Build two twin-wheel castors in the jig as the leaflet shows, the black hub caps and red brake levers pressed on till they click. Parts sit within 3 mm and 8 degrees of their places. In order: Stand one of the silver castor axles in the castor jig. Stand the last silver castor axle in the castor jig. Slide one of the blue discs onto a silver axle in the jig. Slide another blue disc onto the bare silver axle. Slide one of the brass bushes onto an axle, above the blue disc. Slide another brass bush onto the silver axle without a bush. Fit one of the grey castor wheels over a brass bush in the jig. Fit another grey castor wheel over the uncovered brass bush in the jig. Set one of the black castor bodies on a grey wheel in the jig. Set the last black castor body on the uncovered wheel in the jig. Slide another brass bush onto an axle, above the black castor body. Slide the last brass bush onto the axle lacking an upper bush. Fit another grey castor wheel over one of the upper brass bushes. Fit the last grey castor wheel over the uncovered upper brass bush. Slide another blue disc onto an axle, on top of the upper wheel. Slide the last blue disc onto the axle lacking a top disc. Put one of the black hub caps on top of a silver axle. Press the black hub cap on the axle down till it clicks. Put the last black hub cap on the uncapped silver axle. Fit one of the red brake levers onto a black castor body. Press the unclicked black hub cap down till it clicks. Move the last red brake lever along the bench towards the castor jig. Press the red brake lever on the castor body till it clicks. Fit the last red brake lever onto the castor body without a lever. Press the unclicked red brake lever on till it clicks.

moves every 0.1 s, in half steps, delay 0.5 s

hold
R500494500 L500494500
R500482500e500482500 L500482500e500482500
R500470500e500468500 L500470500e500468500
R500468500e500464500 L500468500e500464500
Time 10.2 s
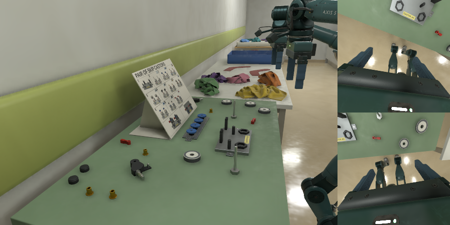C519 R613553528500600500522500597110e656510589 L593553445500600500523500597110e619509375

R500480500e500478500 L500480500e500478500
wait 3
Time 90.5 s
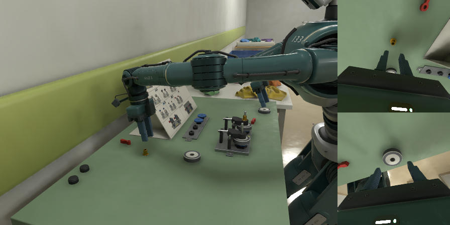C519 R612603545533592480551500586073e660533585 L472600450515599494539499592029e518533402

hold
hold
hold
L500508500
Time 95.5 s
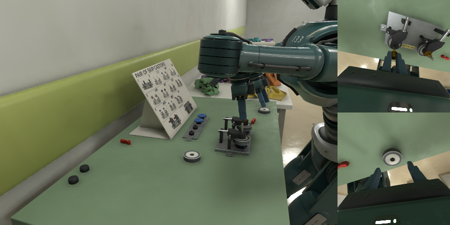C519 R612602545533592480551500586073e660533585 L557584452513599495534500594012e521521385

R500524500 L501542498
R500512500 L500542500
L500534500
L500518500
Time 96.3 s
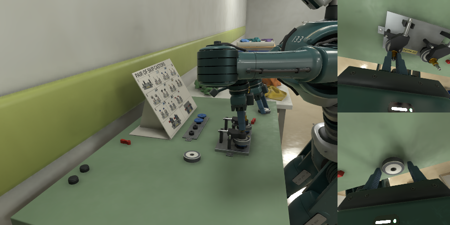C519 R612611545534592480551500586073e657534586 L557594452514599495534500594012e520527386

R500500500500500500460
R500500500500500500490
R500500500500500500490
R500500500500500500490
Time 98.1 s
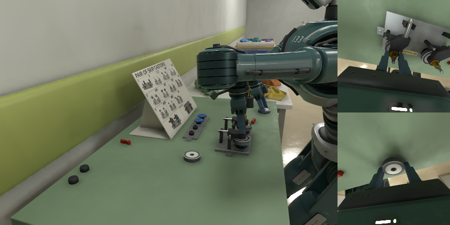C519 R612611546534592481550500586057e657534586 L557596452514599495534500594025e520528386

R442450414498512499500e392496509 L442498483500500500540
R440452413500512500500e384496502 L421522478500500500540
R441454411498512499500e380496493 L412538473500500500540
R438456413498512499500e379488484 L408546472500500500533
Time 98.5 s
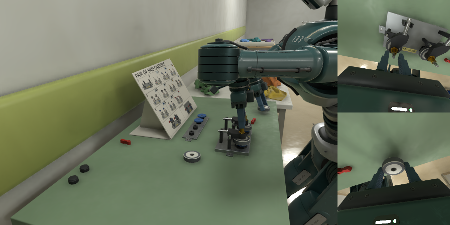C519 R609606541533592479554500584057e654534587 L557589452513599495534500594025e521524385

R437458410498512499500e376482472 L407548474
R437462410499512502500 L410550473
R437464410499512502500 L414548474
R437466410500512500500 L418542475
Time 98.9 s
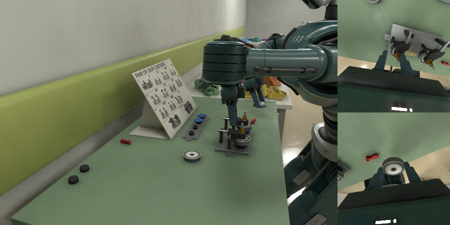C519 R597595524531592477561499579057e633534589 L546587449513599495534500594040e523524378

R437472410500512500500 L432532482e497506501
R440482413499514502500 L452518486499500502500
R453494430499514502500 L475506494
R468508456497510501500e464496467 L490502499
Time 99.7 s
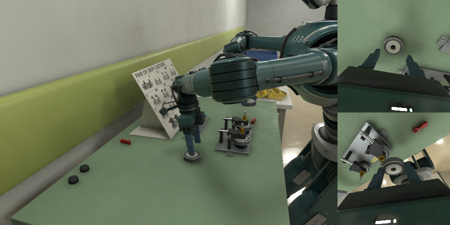C519 R572581487527592472573499568057e587528571 L513604439514599495534500594073e525531371

hold
hold
hold
hold
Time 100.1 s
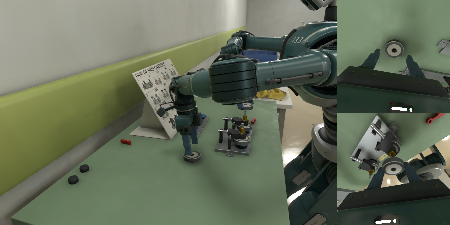C519 R567582480525592470577501564057e582528567 L512604439513599495535500594073e525532372

R502506501 L500508500
R502512501 L500518500
R500516500 L497528501
R499516502 L497534501
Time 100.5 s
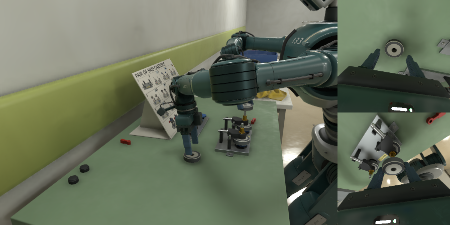C519 R567583480524592470577501564057e582529567 L512604439513599495534500594073e525532371

R500522500 L500532500
R500526500 L500524500
R500528500
R500526500 L500504500500500500460
R500524500 L500500500500500500460
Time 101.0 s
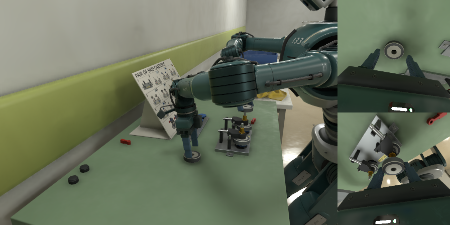C519 R567585481524592470577501564057e582530567 L511607439513599495534500594073e525533372

R500518500 L500500500500500500460
R500510500 L500500500500500500460
L500500500500500500490
L500500500500500500490
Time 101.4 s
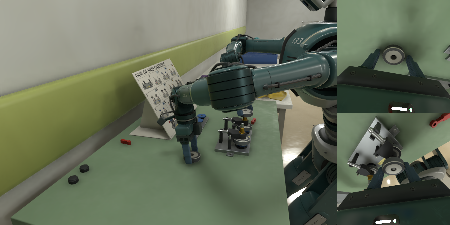C519 R567590481525592470577501564057e582532567 L511612439513599495534500594073e525536373

L500500500500500500490
hold
hold
hold
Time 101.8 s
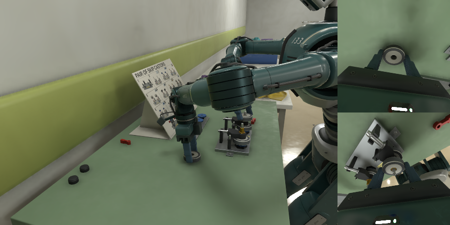C519 R567594481524592470577501564057e582535566 L511613439513599495534500594056e525536373

hold
R500500500500500500510
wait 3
R500494500
R500480500
R497466501
R495458503
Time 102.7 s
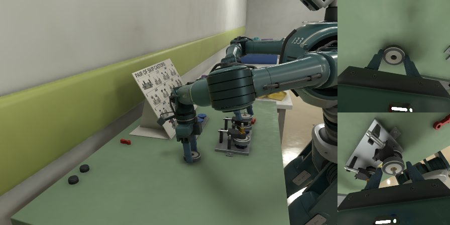C519 R567594481524592470577501564067e581535566 L511613439513599495534500594056e525536373

R480464510504504501500 L500492500
R455480523509508505500 L502480501
R431500538512512508486e499480497 L515460505
R416516552513516511500e502484501 L537442510
R409526561517518512500 L558430517
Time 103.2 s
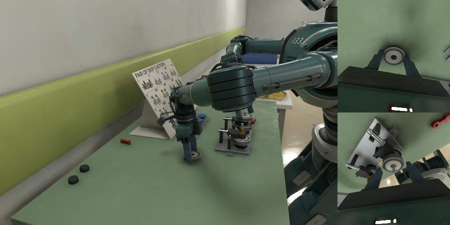C519 R567590481524592470577501564067e582533567 L511613439513599495534500594056e525536373

R409532567519518513500 L574428520
R413538568519518513500 L585432523e498466506
R416542570520518511500 L591438525
R423544569522520511500 L594442528
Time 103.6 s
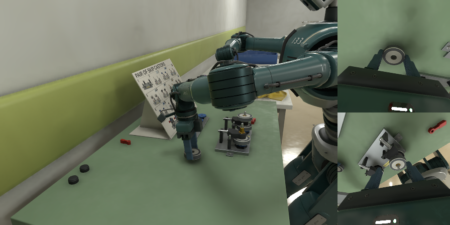C519 R559585485520594473580500560065e582529566 L513608439513599495534500594056e525534372

R432544568522520511500 L596450527501500498500
R450536555520518509500 L594460527
R473522538515512507500 L591474525
R490510518507506504500 L571492521e488484542
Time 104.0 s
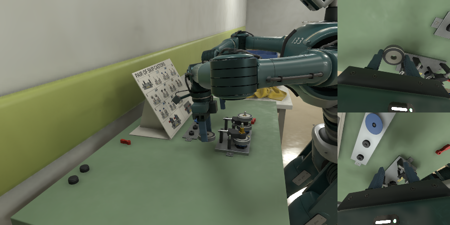C519 R540591498510598483587500549053e581528566 L527594443513599495534500594056e525528372

L544510512
L519516506
hold
hold
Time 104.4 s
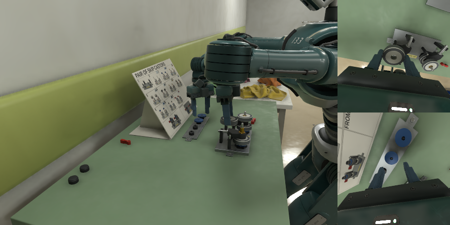C519 R527599510502600495593500538053e579530564 L544584448513599495535500594056e523523378

hold
hold
R500502500 L500500500
hold
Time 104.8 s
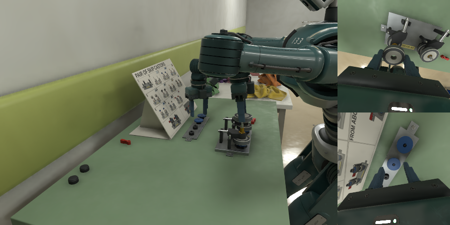C519 R525601514500600500594500534053e579530564 L557584452513599495534500594056e521521385

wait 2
R500512500 L500506500
R501526498 L500512500
R501534498 L500516500
R500530500 L498516499
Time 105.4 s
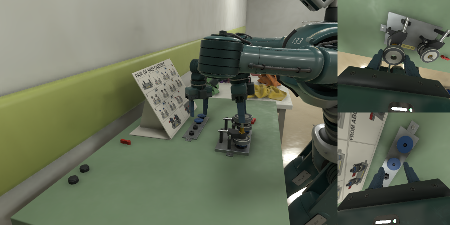C519 R525601514500600500594500534053e579530564 L557584452513599495534500594056e521521385

R500518500 L501522498
R500506500500500500460 L501526498
R500500500500500500460 L500528500
R500500500500500500460 L500526500
R500500500500500500460 L500524500
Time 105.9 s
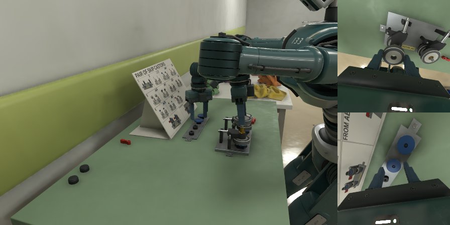C519 R525606514500600499594500534053e578532563 L557586452513599495535500594056e521523385

R500500500500500500490 L500518500
R500500500500500500490 L500510500
R500500500500500500490 L500504500
hold
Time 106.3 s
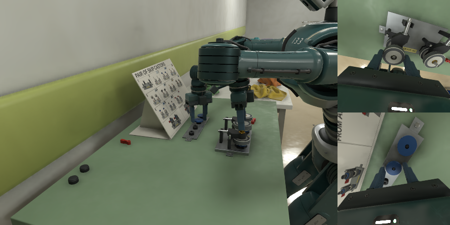C519 R525608514500600500594500534048e578534563 L557591451513599495535500594056e521526385

hold
hold
hold
L500502500500500500510
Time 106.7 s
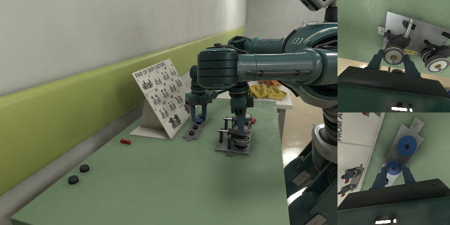C519 R525608514500600500594500534040e578534563 L557595452513599495535500594056e520528386

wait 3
L500492500
L500478500
L497466501
L493460502501500503500
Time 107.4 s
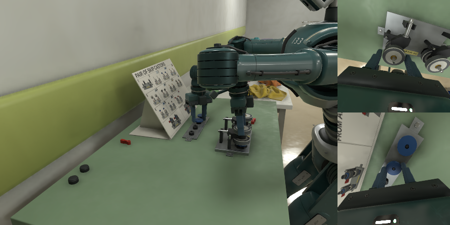C519 R525608514500600500594500534040e578534563 L557595452513599495535500594066e520528386

L472466501502498507500
L441480500505498512500
L413494495507496517479e513490460
L394504489508496520500e517494455
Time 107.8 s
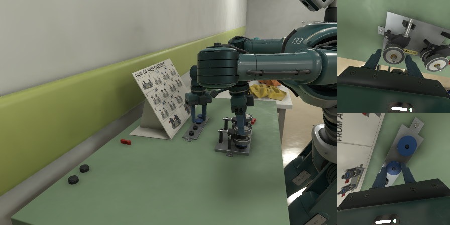C519 R525608514500600500594500534040e578534563 L557594452514599495534500594066e521527386

R500494500 L386508482506496521500
R500482500 L383512477506496521500
R503472490500496500500 L386512475506496519500
R512468475500490500500 L385514473505496518500
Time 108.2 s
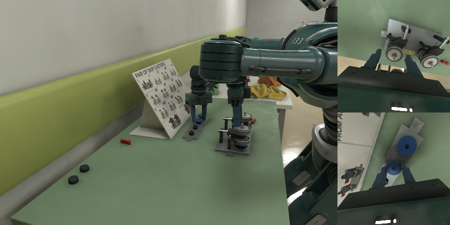C519 R525608514500600500594500534040e578534563 L551587452509600497534500594066e522523383

R524464451500484500500 L387514472505496518500
R536460430500480500500e483470475 L385516471505496518500e510508476
R542460415500480500500 L388516470505496518500e510504482
R544462409500480500500 L388516470505496518500
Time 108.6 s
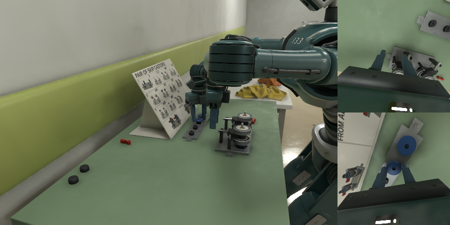C519 R525607514500600500594500534040e578533563 L528588449495600502531500595045e525524373

R544466409501482498500 L388514468505496516500
R545464407500482500500 L388514468505496516500
R545468407500482500500 L389516466505496518500
R546470410500482500500 L391516467505496518500e496508505
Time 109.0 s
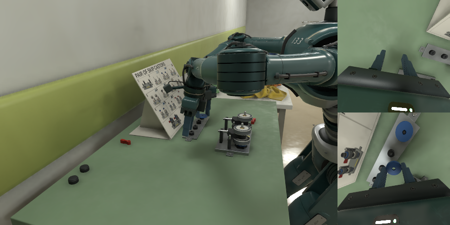C519 R530599505500600500590501543040e577528561 L505591443483598505528500596045e528526367

R547472408500482500500 L391516467505496518500
R545474407500482500500 L391516467505498518500
R544478409498480499500 L392518465503498516500
R541482414498480499500 L392514463503496516500
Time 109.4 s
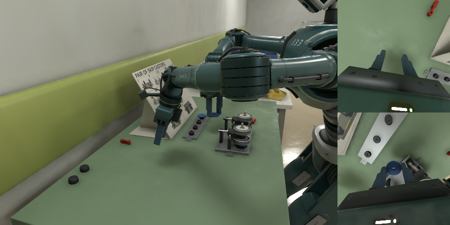C519 R539592486499600500583500555040e571524552 L481595436471595508525500597045e529529365

R533490431498480499500 L392514463505496518500
R520498458500484500500 L393514461505496518500
R510504482500490500500 L395514460505496518500e480524548
L403512462503496516500
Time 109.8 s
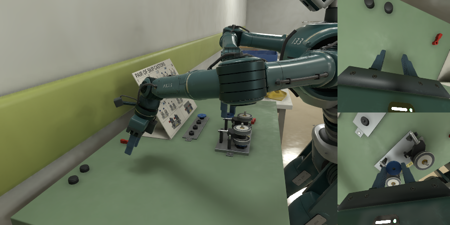C519 R549586467499600501576500566040e565520539 L458598429459591510523500597045e528531367

R501502498 L420508468503498516500
L447506476503498511500
L471504486502498507500
L489500496
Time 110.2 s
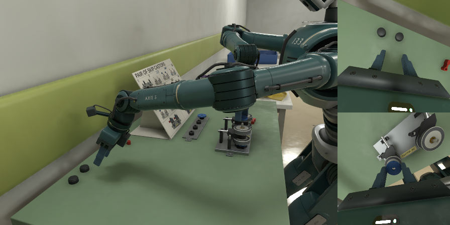C519 R556583453499600500566500575040e561519527 L436601420449585511520500598045e525536373

hold
L499500502
hold
hold
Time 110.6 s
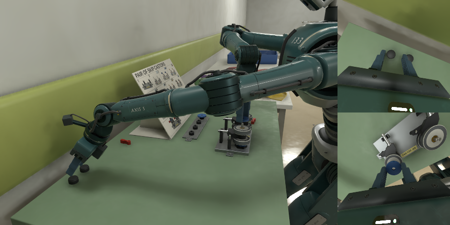C519 R556584452499600500565500576040e561519526 L420603412441580511518500598045e522542383

hold
R500508500
R500516500
R501520498
R500518500
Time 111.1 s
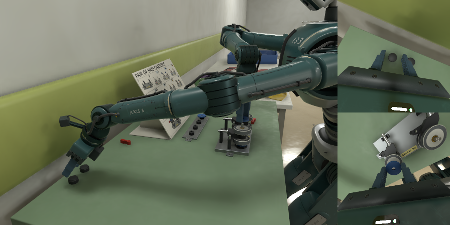C519 R556584452499600500565500576040e561519526 L418603412439579511518500598045e521542385

R500520500
R500520500
R500518500
R500514500
hold
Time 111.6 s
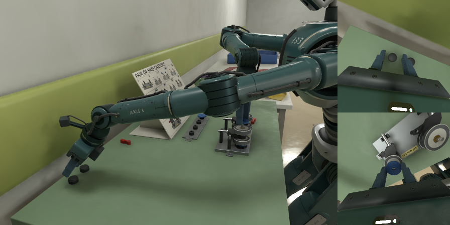C519 R556586452499600500565500576040e561521526 L418603412439579511518500598045e521542385

hold
hold
R500500500501500498510
hold
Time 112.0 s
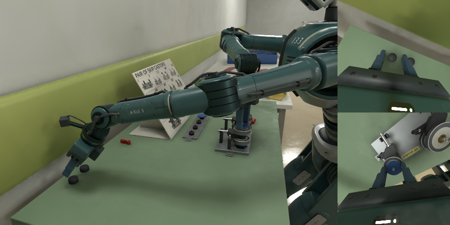C519 R556590452499600500565500576040e560523525 L418604412439579511518500598045e521542385

R500500500500500500500
hold
R498494499
R498482499
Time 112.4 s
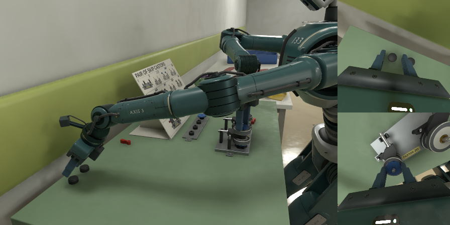C519 R556591452499600500565500576041e560523525 L418603412439579511518500598045e521542385

R494474504500498500500
R484476511498492499500
R469484532499484497500
R455494555497476495500
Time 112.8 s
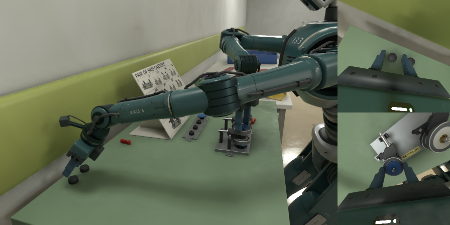C519 R556591452500600500565500576050e560523525 L418603412439579511518500598045e521542385

R449504578497470495503
R449512591497466495500
R454518596497466495500
R459520600499468496500
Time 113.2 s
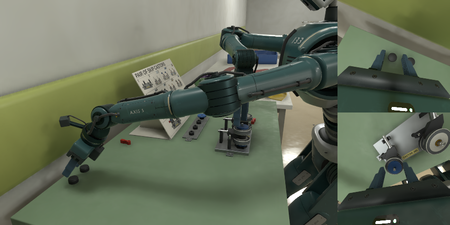C519 R554587453500600500563500578050e561522527 L418603412439579511518500598045e521542385

R463522601499468496500
R467524603499468496500
R468526603499468496500
R472526605499470496500
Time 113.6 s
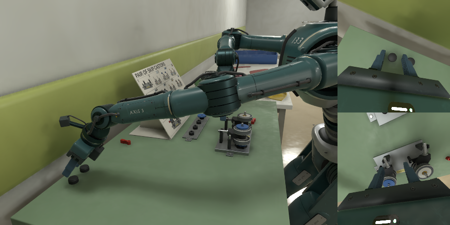C519 R543588470504600498543500590053e564524539 L418603412439579511518500598045e521542385

R474524605499470496500
R480526607501468496500
R487526605502468494500e529504533
R493524599502470494500
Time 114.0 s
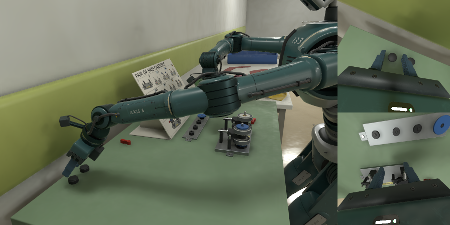C519 R536592491508600498522500598053e571528553 L418603412439579511518500598045e521542385

R497516579501476496500
R505512556501482498500
R505506529500490500500
R503502511500496500500
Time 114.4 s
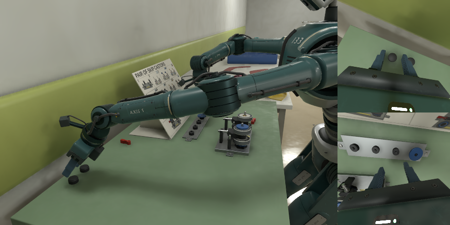C519 R531598513511599500500500600053e578531562 L418603412439579511518500598045e521542385

hold
hold
hold
hold
